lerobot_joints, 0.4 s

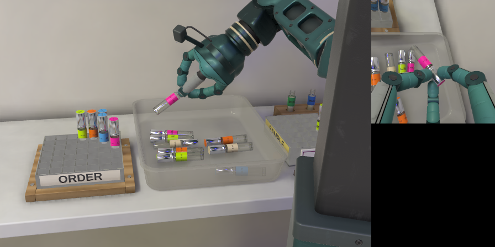R joints -33 0 102 49 -94 37, 341 329 112, 33 63 -70, 94 -29 18, 12, tips 0 -10 149, 14 8 152, -14 8 151. Torso joints 812. Base. Camera -459 135 427, 88 21 -43, 24 -97 1
{"j1.pos": -33.0, "j2.pos": 0.2, "j3.pos": 102.2, "j4.pos": 48.9, "j5.pos": -94.3, "j6.pos": 37.1, "grip.pos": 8, "thumb_x.pos": 0.0, "thumb_y.pos": -10.4, "thumb_z.pos": 149.1, "index_x.pos": 14.4, "index_y.pos": 8.3, "index_z.pos": 151.6, "middle_x.pos": -13.9, "middle_y.pos": 8.0, "middle_z.pos": 151.2, "t1.pos": 811.8, "forward.pos": 0.0, "left.pos": 0.0, "turn_left.pos": 0.0}

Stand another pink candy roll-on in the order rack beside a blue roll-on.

{"j1.pos": -36.1, "j2.pos": 0.2, "j3.pos": 102.9, "j4.pos": 43.1, "j5.pos": -95.9, "j6.pos": 22.5, "grip.pos": 0, "thumb_x.pos": 0.0, "thumb_y.pos": -10.0, "thumb_z.pos": 149.6, "index_x.pos": 0.4, "index_y.pos": 4.3, "index_z.pos": 145.1, "middle_x.pos": -0.9, "middle_y.pos": 4.1, "middle_z.pos": 144.3, "t1.pos": 811.8, "forward.pos": 0.1, "left.pos": 0.0, "turn_left.pos": 0.0}
